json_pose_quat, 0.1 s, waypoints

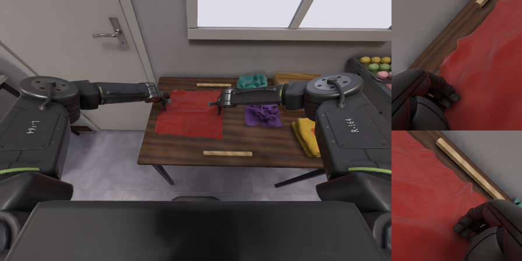R 616 -129 773, 1 0 -100, 100 -7 1, 58, tips 12 4 104, 17 74 105, 3 75 105, -10 75 102, -23 76 91. L 645 170 773, 0 0 -100, -99 14 0, 58, tips 12 -4 105, 18 -75 105, 3 -75 105, -11 -75 102, -23 -76 91. Base. Head 0 58. Camera 124 0 1333, 53 0 -85, 0 -100 0
{"right": {"position": [0.616, -0.129, 0.773], "rotation": [0.003, 0.733, 0.680, 0.003], "gripper": 0.058, "thumb": [0.012, 0.004, 0.104], "index": [0.017, 0.074, 0.105], "middle": [0.003, 0.075, 0.105], "ring": [-0.010, 0.075, 0.102], "little": [-0.023, 0.076, 0.091]}, "left": {"position": [0.645, 0.170, 0.773], "rotation": [0.002, -0.658, 0.753, 0.001], "gripper": 0.058, "thumb": [0.012, -0.004, 0.105], "index": [0.018, -0.075, 0.105], "middle": [0.003, -0.075, 0.105], "ring": [-0.011, -0.075, 0.102], "little": [-0.023, -0.076, 0.091]}, "base": [0.000, 0.000, 0.000], "head": [0.002, 1.011]}

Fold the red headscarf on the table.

{"right": {"position": [0.616, -0.129, 0.770], "rotation": [0.000, 0.733, 0.680, 0.001], "gripper": 0.059, "index": [0.018, 0.075, 0.105], "little": [-0.023, 0.077, 0.091]}, "left": {"position": [0.644, 0.170, 0.767], "gripper": 0.059, "thumb": [0.013, -0.005, 0.105], "middle": [0.003, -0.076, 0.105]}, "head": [0.003, 1.010]}
